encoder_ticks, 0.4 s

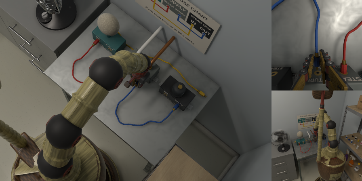R joints -9 23 41 89 1 27 1, 556 89 877, -1 0 -100, -13 99 0, 17. Torso joints 311. Camera 88 -275 2681, 23 18 -96, 73 -69 5
1942,2313,2512,3066,2054,2350,2062,17,311

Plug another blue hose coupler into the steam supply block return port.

1941,2322,2507,3055,2054,2357,2062,0,311
